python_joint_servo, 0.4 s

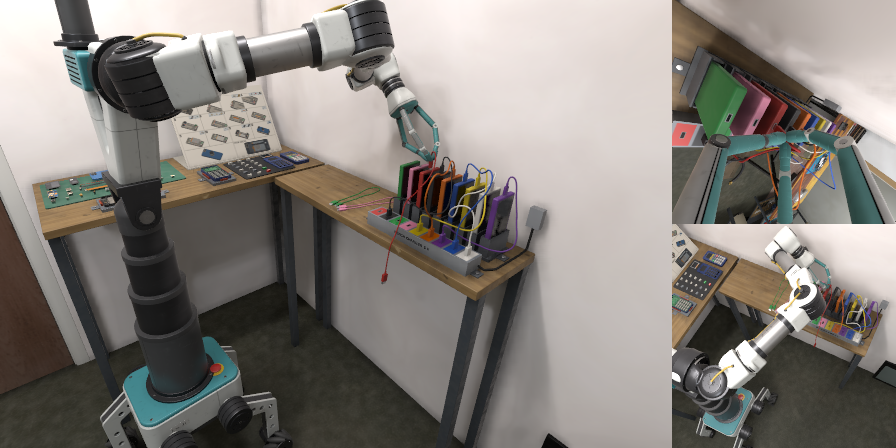R joints 106 29 -118 86 80 -106 146, 656 -351 1041, -3 -68 -73, -5 -73 68, 0, tips 0 -3 197, 5 5 199, -5 5 199. Torso joints 381. Base. Camera -181 -922 1358, 58 66 -47, 75 -66 0
arm.servo_j([1.845, 0.502, -2.067, 1.492, 1.393, -1.842, 2.539])
arm.gripper.move(0.000)
arm.move_thumb(0.000, -0.003, 0.197)
arm.move_index(0.005, 0.005, 0.199)
arm.move_middle(-0.005, 0.005, 0.199)
torso.move(0.381)
base.move(0.000, 0.000, 0.000)

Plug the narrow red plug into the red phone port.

arm.servo_j([1.840, 0.502, -2.068, 1.491, 1.391, -1.839, 2.541])
arm.gripper.move(0.025)
arm.move_thumb(0.000, 0.012, 0.191)
arm.move_index(-0.018, -0.011, 0.187)
arm.move_middle(0.018, -0.010, 0.187)
